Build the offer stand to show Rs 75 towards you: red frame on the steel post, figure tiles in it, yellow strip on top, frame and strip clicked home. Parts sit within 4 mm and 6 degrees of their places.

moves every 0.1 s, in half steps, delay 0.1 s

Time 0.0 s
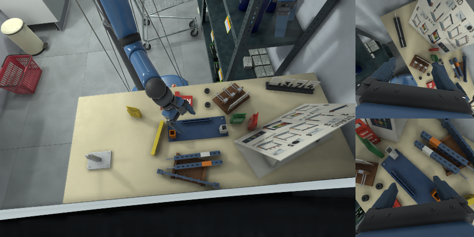C567 R501688322547584474447504416094e439648409 L588620383521594475446490417094e529606447

hold
B500500498
B501500492
B502499483
B502499475
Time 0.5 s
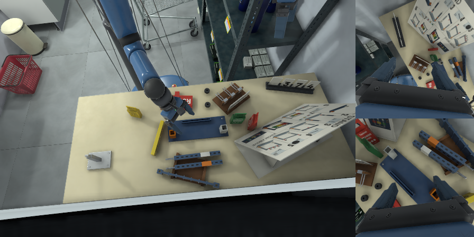C567 R499688322546584473445504416094e439648409 L587620380521594474444490418094e529606446

B503498467
B504498460
B504498452
B504498446
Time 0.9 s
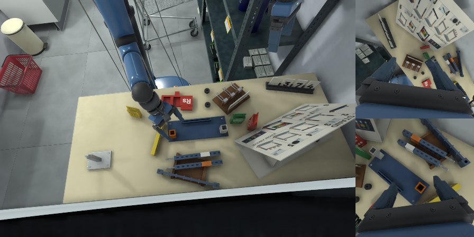C567 R485688315543584468436504423094e435648409 L578620363518594472435490424094e528606436

B505497440
B506497435
B506497430
B507497427
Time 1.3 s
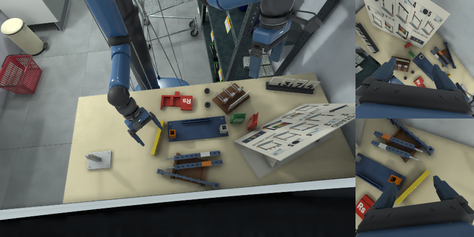C567 R455688306535584460421504439094e426648409 L557620333512594469420490440094e523606414

B507496423
B507496421
B507496420
L498498502 B507496420
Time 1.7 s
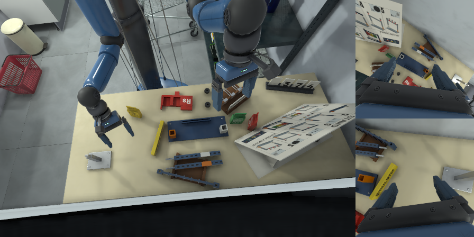C567 R420688305525585453409504459094e417648411 L525620306504594467408490461094e512606393

B507496419
B507496420
B507497423
B506497426
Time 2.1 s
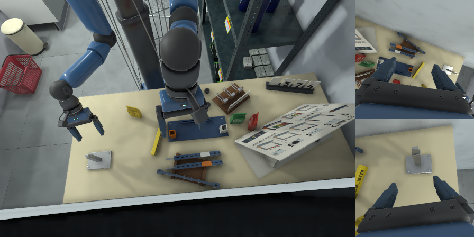C567 R385688312512585448402504483094e408648416 L488620288496594467402490485094e496606375

B506497430
B506497434
R500498502 B506497439
B505497445
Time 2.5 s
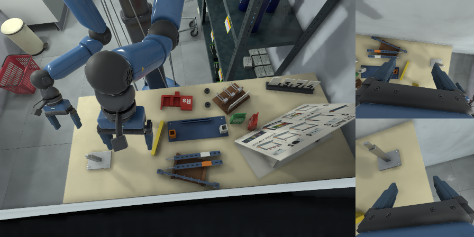C567 R359688324501584447400504504094e403648421 L454620279489594469401490505094e480606363

B504498452
B503498459
B503498466
B503499474
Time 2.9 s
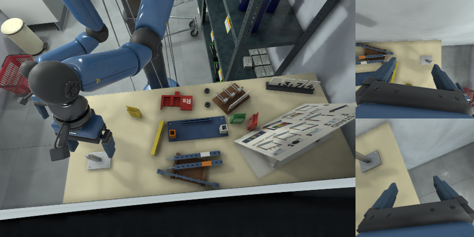C567 R344688334495585447401504516094e400648424 L434620278486594470402490517094e471606358

B502500482
B501500490
hold
hold
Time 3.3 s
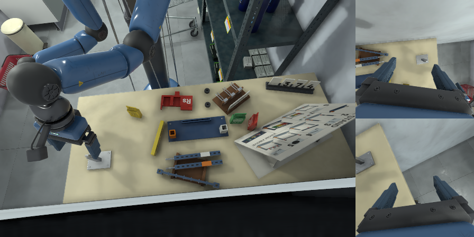C567 R339688338492584447402504520094e399648426 L426620278484594471403490522094e465606356

hold
hold
hold
hold
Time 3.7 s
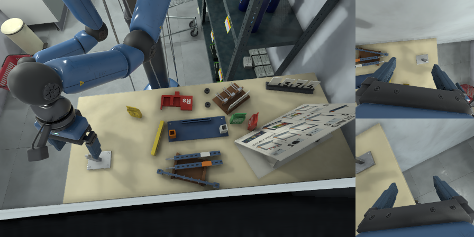C567 R339688338492584447402504520094e399648426 L426620278484594471403490522094e465606356

R500482500500500500460 L506486503
R504462498500498500460 L517474506498498500500
R517442496498492502460 L543480511490496503500
R533428494497486506460 L570496520483492506500
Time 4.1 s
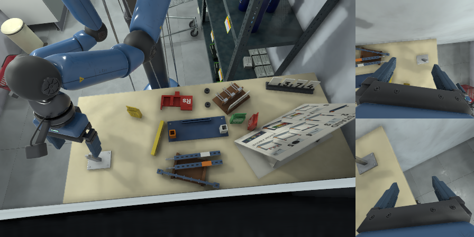C567 R340682337493584447402504519080e398648426 L429616279484594469403490521094e466606355

R555426490495474511463 L590512526481486506500
R576432488492460517500 L601522530484480502500
R588444488493448523500 L605528532488476501500
R590458488493442527500 L603532532492476499500
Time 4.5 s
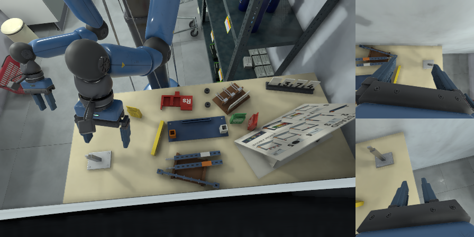C567 R356665335498581442401490490036e399647430 L452620285487588454401489508094e479624366

R593468493493440529500 L601534532494476497500
R595474495494440532500 L599536531496476498500
R597480497496440532500 L599536531494476501500
R599486499496442532500 L601536532492478501500
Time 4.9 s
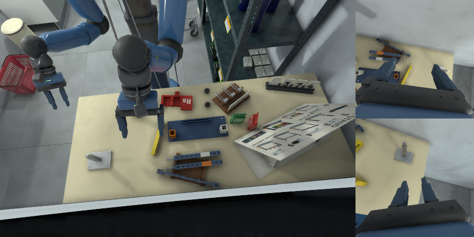C567 R374660333505579439417470453036e399647436 L471627291495586449401490493094e486632374

R600492503498442534500 L601538532488478503500
R600496507500440534500 L599538529485478504500
R598498509504440533500 L597536529483478504500
R597502511507442531500 L597536529483480504500
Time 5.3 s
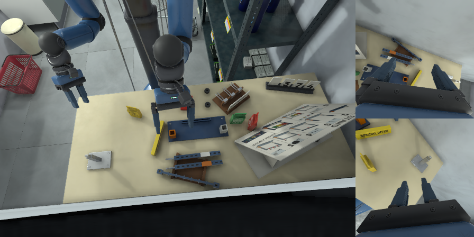C567 R396658335511581443456452424036e393646440 L494635298501580441404485478094e496641389

R597506515511442529500 L590536526488484503500
R596510519513440528500 L580532525490486501500
R596514521517440526500 L562526519494492501500
R596518523521440525500 L545518515
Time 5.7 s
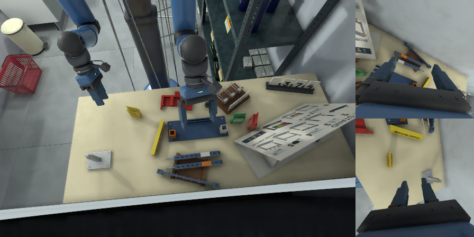C567 R421660339514590458512456411036e388648428 L514643304507574433407480468094e502647407

R596520527524440519500 L523510507
R593522529524442515500
R591524530521442508500
R591528532518444500500
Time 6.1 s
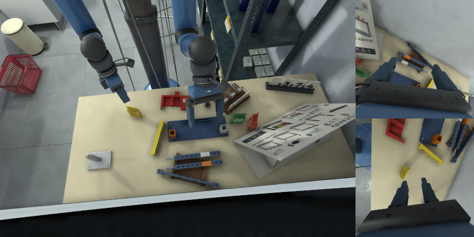C567 R442665345516597481556475421036e395648415 L517644305507574434407480468094e502647408

R591530534519446492500
R588534538521448490500
R586538540527448489500
R582544542531450489500
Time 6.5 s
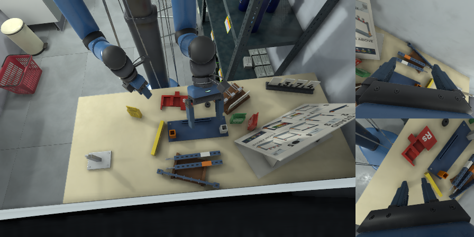C567 R459672352524597501580481443036e399648410 L517644305507574434407480468094e502647408

R576550543535450490500 L500500500
R569556544537450492500
R558562541538456498500
R546566537538460506500
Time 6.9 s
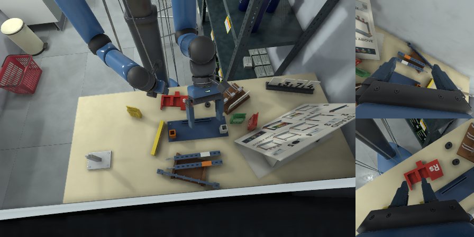C567 R475684362521591535596488473036e408645401 L517644305507574434407480468094e502647408

R531566528533468510500
R518564518525478511500
R507552511515488508500
R500534504
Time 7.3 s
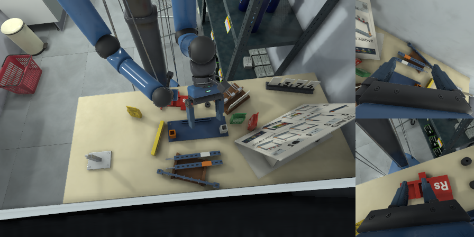C567 R482699368504581559600500494036e423637389 L517644305507574434407480468094e502647408

R498518500
R498506500498500500500
hold
hold
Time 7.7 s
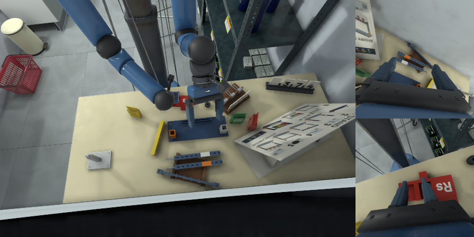C567 R481701368504581559600500494036e423637388 L517644305507574434407480468094e502647408

R502512502
R502526502
R500532502
R500532500
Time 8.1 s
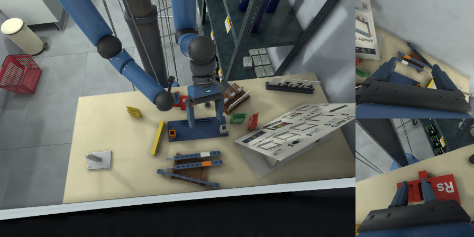C567 R481706368503581559600500494036e424636387 L517644305507574434407480468094e502647408

R500524500
R500514500
R500506500
R500502500
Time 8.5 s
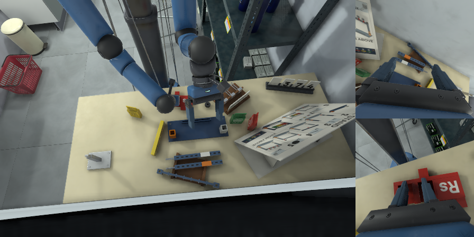C567 R482710368503581559600500494036e426635386 L517644305507574434407480468094e502647408

hold
hold
R500500500500500500464
hold
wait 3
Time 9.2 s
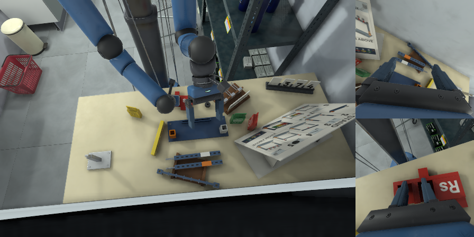C567 R482710368503581559600500494020e426635386 L517644305507574434407480468094e502647408

hold
hold
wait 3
R500486500
R498472498
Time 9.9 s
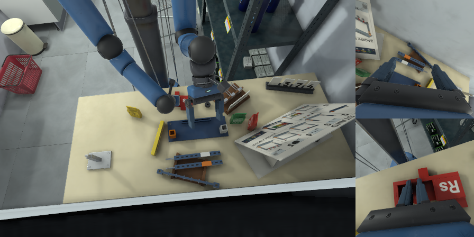C567 R482709368503581559600500494014e425636386 L517644305507574434407480468094e502647408

R491458487496500500500
R485446472492500497500
R472440448485500494500
R458444429475502491500
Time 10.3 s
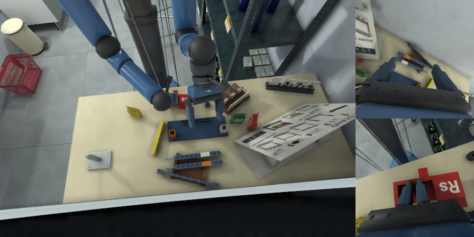C567 R478698362505585553600497494014e420638388 L517644305507574434407480468094e502647408

R451452420465502490500
R447458417459502489500
R443462417457502489500
R439464417457502491500
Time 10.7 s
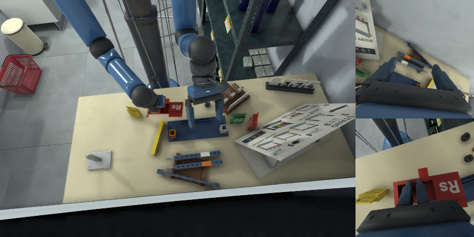C567 R466688343514596526599487494014e411642392 L517644305507574434407480468094e502647408

R435468418457502493500
R433470418457502493500
R429470419455502493500
R424470421454502495500
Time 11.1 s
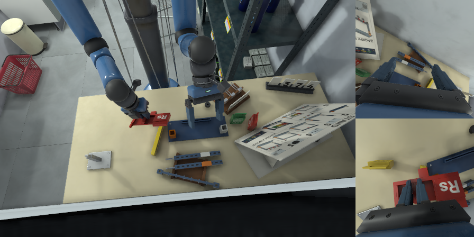C567 R451681325520598493598480498014e403645398 L517644305507574434407480468094e502647408

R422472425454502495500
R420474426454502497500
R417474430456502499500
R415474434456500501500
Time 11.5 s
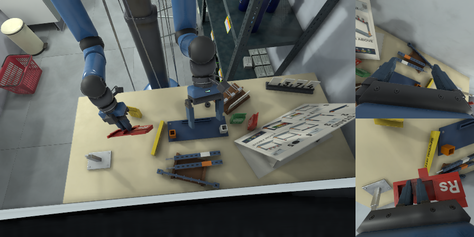C567 R435676311522591465597478503014e398647403 L517644305507574434407480468094e502647408

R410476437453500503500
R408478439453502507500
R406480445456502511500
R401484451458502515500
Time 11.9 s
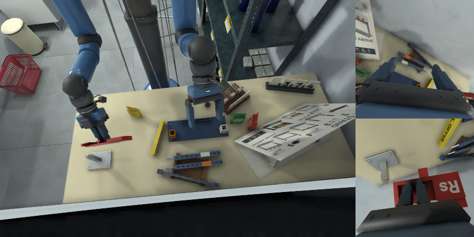C567 R413670296518573434598485510014e393648412 L517644305507574434407480468094e502647408

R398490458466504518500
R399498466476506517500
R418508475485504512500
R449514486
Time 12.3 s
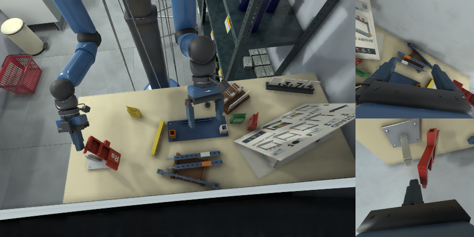C567 R392669289508560420600498509000e392648414 L517644305507574434407480468094e502647408

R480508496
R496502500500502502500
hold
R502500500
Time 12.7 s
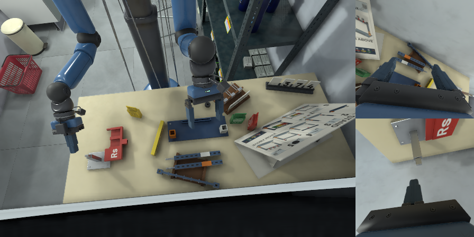C567 R389670288507559420600500508000e391648414 L517644305507574434407480468094e502647408

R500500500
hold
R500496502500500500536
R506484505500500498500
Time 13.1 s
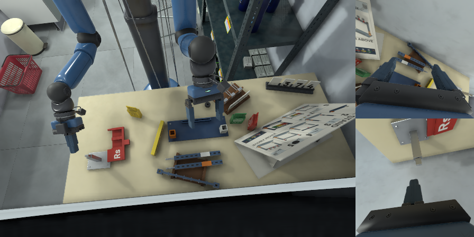C567 R389670288507559420600500508000e391648414 L517644305507574434407480468094e502647408

R513478510505502491500
R526494519513508471500
R537514526523516456500
R537524526530518449500
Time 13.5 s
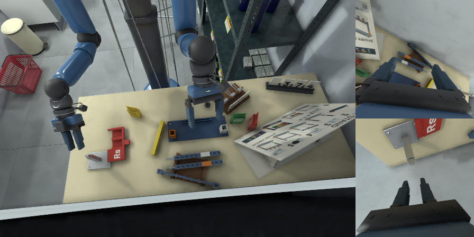C567 R395669292514565425598480501036e391648414 L517644305507574434407480468094e502647408

R534526524532518449500
R531528526536518450500
R531528526540518452500
R529528525543520455500
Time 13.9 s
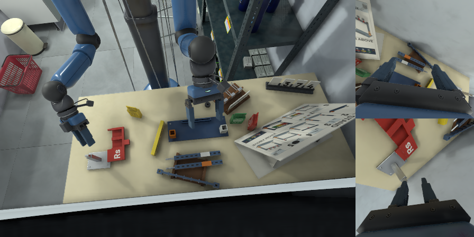C567 R401674297529573439585450481036e391648412 L517644305507574434407480468094e502647408

R529528525545520459500
R529530525547520461500
R528530523550520463500
R528528523552520468500
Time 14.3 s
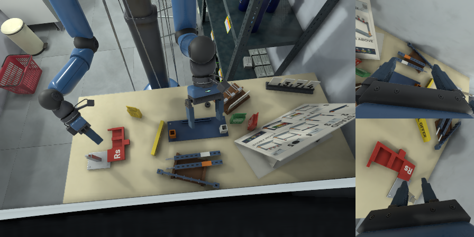C567 R409682303547580463558440445036e390647404 L517644305507574434407480468094e502647408

R527528525552520470500
R525530525553522474500
R524530523557524476500
R524528523557524480500
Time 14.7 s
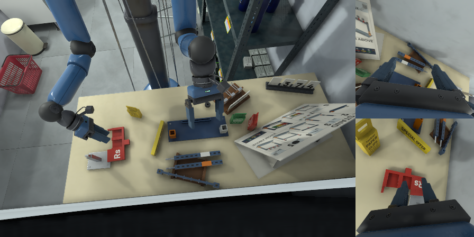C567 R414689309560579487535460415036e389645395 L517644305507574434407480468094e502647408

R522530523556524484500
R520536522553522490500
R518540518545518493500
R513536512527512497500
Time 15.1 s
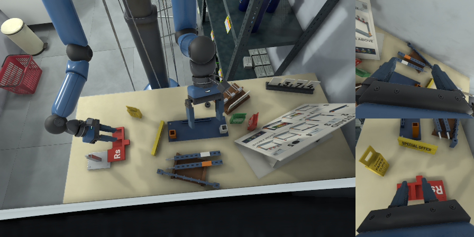C567 R418695313566575506518491402036e388643389 L517644305507574434407480468094e502647408

R506526505510504499500
R500514502
hold
hold
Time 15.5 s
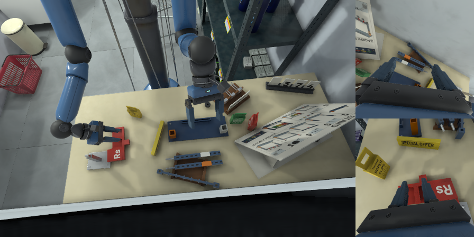C567 R420700314567573510515499401036e388642386 L517644305507574434407480468094e502647408

R500500500
R500512500500500502500
R500526500
R500532500500500502500
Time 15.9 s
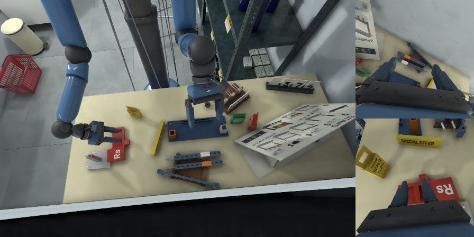C567 R420703314567574509515499401036e388642386 L517644305507574434407480468094e502647408

R500530500
R500524500
R500516500
hold
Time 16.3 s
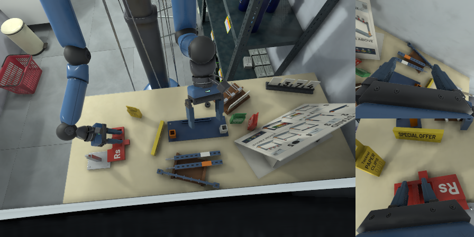C567 R420708314566574510515499401036e388642384 L517644305507574434407480468094e502647408

hold
R500500502
hold
R500500500500502500464
hold
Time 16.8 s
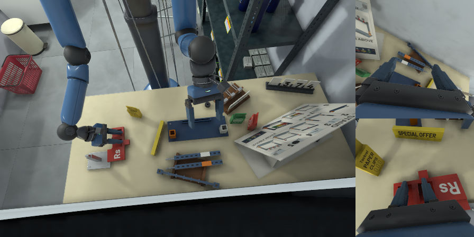C567 R420709314566574509515499401036e388642384 L517644305507574434407480468094e502647408

hold
hold
hold
hold
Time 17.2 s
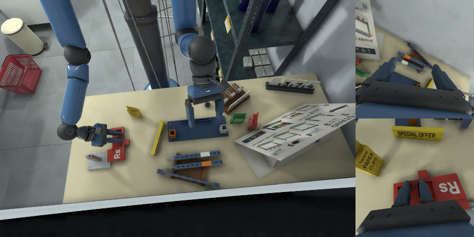C567 R420709314566574509514499401015e388642385 L517644305507574434407480468094e502647408

hold
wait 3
R500488500
R498472500498498502500
R494454497483490504500
